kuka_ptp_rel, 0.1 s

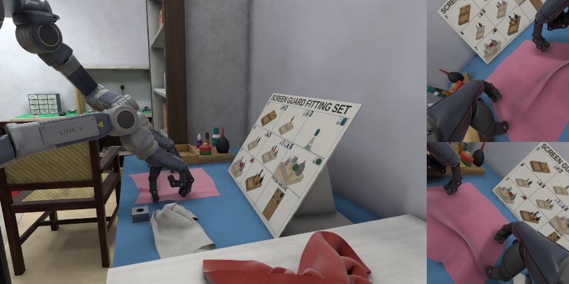R joints 87 25 -112 105 11 -58 20, 437 -156 15, 2 1 -100, 98 19 2, 56, tips 15 7 124, 24 77 125, 6 78 125, -10 41 66, -21 39 60. L joints 44 44 -109 100 8 -64 63, 438 53 15, 1 0 -100, -98 22 -1, 49, tips 13 -12 124, 23 -76 125, 7 -76 124, -10 -40 63, -21 -39 57. Torso joints 625. Base. Camera 363 -831 310, 27 94 -23, 96 -27 0

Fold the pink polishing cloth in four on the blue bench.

R: PTP_REL {A1 -0.39, A2 -0.13, A3 0.50, A4 -0.22, A5 0.09, A6 -0.02, A7 -0.19}
R: GRIP(41.1)
R: SET_thumb({thumb_x 0.1, thumb_y 5.2, thumb_z -0.1})
R: SET_index({index_x -0.1, index_y -3.2, index_z 0.0})
R: SET_middle({middle_x 0.0, middle_y -3.0, middle_z -1.0})
R: SET_ring({ring_x 0.0, ring_y 0.1, ring_z -3.4})
R: SET_little({little_x 0.5, little_y 0.0, little_z -2.5})
L: PTP_REL {A1 -0.37, A2 -0.05, A3 0.29, A4 -0.46, A5 0.06, A6 0.19, A7 -0.04}
L: GRIP(33.1)
L: SET_thumb({thumb_x 1.0, thumb_y -1.2, thumb_z 0.0})
L: SET_index({index_x 0.0, index_y 1.0, index_z 0.0})
L: SET_middle({middle_x 0.0, middle_y 1.7, middle_z -0.3})
L: SET_little({little_x -0.6, little_y 1.0, little_z -0.7})
